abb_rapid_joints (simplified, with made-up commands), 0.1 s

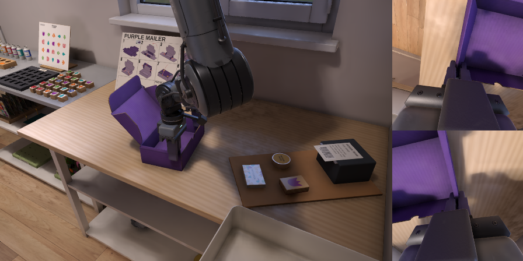R joints -12 38 -84 101 17 -63 89, -6 -146 51, -2 -5 -100, -31 -95 6, 10. L joints -20 20 -70 95 40 -67 16, 61 61 59, 2 6 -100, -31 -95 -6, 13. Torso joints 756. Base. Camera -44 768 619, 4 -83 -55, -100 -3 -3
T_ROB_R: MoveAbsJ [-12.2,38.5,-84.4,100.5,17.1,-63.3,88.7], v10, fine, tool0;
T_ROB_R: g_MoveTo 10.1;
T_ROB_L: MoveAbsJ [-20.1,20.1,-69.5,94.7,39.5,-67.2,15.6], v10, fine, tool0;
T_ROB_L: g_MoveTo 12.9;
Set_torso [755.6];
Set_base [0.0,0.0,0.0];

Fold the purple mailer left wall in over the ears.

T_ROB_R: MoveAbsJ [-12.0,37.9,-84.7,99.7,17.6,-64.0,88.5], v40, fine, tool0;
T_ROB_R: g_MoveTo 7.9;
T_ROB_L: MoveAbsJ [-19.8,19.7,-69.7,93.1,39.7,-66.8,15.8], v80, fine, tool0;
T_ROB_L: g_MoveTo 8.6;
Set_torso [754.3];
